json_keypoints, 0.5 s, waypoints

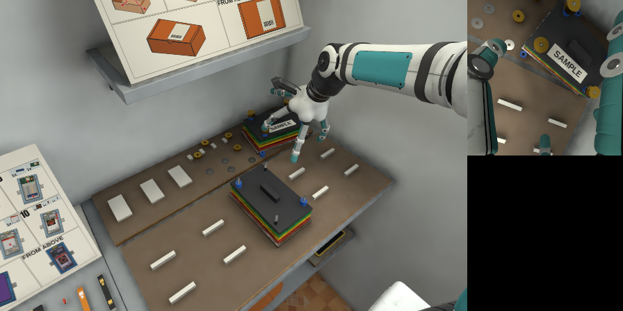R 582 -197 153, 40 -5 -92, -39 -91 -11, 152, tips 0 -84 147, 110 -36 132, 49 68 147, -50 68 147, -108 -35 133. Base. Camera 186 309 648, 57 -42 -70, -60 -80 -1
{"arm": {"points": [534.6, -190.9, 262.9, 615.6, -118.5, 162.7, 548.8, -276.2, 143.2], "thumb": [0.0, -84.4, 146.9], "index": [110.1, -35.7, 131.7], "middle": [49.2, 68.1, 146.8], "ring": [-49.6, 67.9, 146.7], "little": [-108.5, -34.8, 133.3]}, "base": [0.0, 0.0, 0.000]}

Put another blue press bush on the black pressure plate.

{"arm": {"points": [546.3, -202.5, 254.2, 662.5, -162.3, 172.4, 530.8, -259.5, 118.9], "thumb": [0.0, -84.3, 146.9], "index": [113.5, -36.7, 128.3], "middle": [49.1, 68.1, 146.9], "ring": [-48.8, 67.0, 146.7], "little": [-112.2, -36.0, 129.5]}, "base": [0.0, -0.1, 0.000]}
